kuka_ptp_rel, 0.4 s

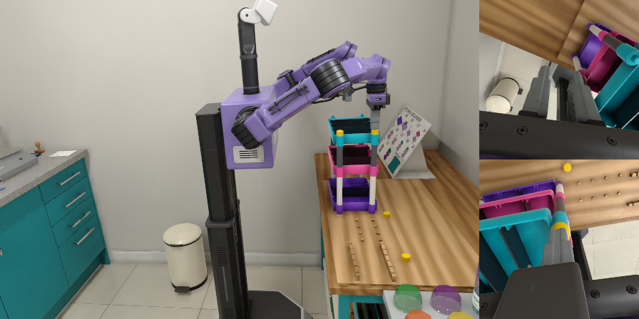R joints 124 16 70 85 -25 -102 94, 492 -14 1184, 1 0 -100, 0 -100 0, 0. L joints 114 74 91 106 -18 -144 -74, 438 361 1217, 0 -1 -100, 24 -97 1, 25. Torso joints 836. Base. Camera 232 -1342 1550, -17 93 -33, 98 15 -9

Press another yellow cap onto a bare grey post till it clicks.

R: PTP_REL {A1 1.02, A2 -0.18, A3 0.51, A4 -0.88, A5 1.70, A6 -1.76, A7 0.44}
L: PTP_REL {A1 -0.04, A2 0.26, A3 0.05, A4 0.32, A5 -0.10, A6 0.12, A7 -0.03}
SET_torso({t1 1.0})
